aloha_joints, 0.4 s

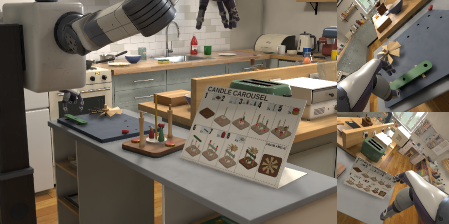R joints 23 101 13 119 99 -84 31, 409 -395 506, 0 0 -100, 100 0 0, 96, tips 15 -12 123, 21 106 124, 4 106 125, -13 107 122, -28 104 102. L joints 45 97 -92 100 63 -7 27, 380 552 72, 1 1 -100, -100 1 -1, 50, tips 15 -14 125, 24 -79 125, 6 -79 125, -10 -40 66, -22 -39 60. Torso joints 842. Base. Camera -543 -1424 563, 59 78 -23, 80 -60 0
[0.789, 1.695, -1.597, 1.752, 1.096, -0.125, 0.466, 0.52, 0.015, -0.014, 0.125, 0.024, -0.079, 0.125, 0.006, -0.079, 0.125, -0.010, -0.040, 0.066, -0.022, -0.039, 0.060, 0.401, 1.766, 0.232, 2.077, 1.729, -1.465, 0.544, 1.00, 0.015, -0.012, 0.123, 0.021, 0.106, 0.124, 0.004, 0.106, 0.125, -0.013, 0.107, 0.122, -0.028, 0.104, 0.102, 0.842, 0.000, 0.000, 0.000]

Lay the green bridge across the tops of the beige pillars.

[0.902, 1.643, -1.754, 1.703, 0.817, -0.097, 0.747, 0.48, 0.015, -0.016, 0.125, 0.024, -0.077, 0.125, 0.006, -0.077, 0.125, -0.010, -0.040, 0.066, -0.021, -0.039, 0.060, 0.401, 1.766, 0.232, 2.077, 1.729, -1.465, 0.544, 1.00, 0.015, -0.012, 0.123, 0.021, 0.106, 0.124, 0.004, 0.106, 0.125, -0.013, 0.107, 0.122, -0.028, 0.104, 0.102, 0.842, 0.000, 0.000, 0.000]
